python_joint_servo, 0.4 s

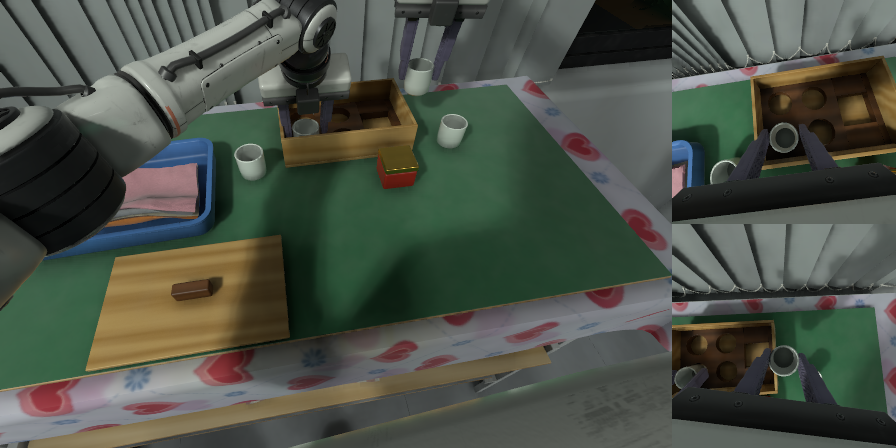R joints 108 25 -118 49 106 -73 35, 684 -292 139, 26 -7 -96, -25 -97 0, 49. L joints 83 -13 -78 40 55 -76 50, 661 -73 68, 43 -2 -90, -5 -100 0, 56. Torso joints 396. Base. Head -12 53. Camera 142 -16 457, 58 -13 -80, -22 -98 0
right.servo_j([1.879, 0.436, -2.053, 0.853, 1.854, -1.280, 0.614])
right.gripper.move(0.049)
left.servo_j([1.447, -0.220, -1.360, 0.697, 0.968, -1.334, 0.876])
left.gripper.move(0.056)
torso.move(0.396)
base.move(0.000, 0.000, 0.000)
head.move(-0.217, 0.930)

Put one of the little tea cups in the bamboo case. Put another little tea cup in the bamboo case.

right.servo_j([1.880, 0.436, -2.053, 0.855, 1.853, -1.280, 0.615])
right.gripper.move(0.045)
left.servo_j([1.508, -0.199, -1.316, 0.755, 0.986, -1.420, 0.881])
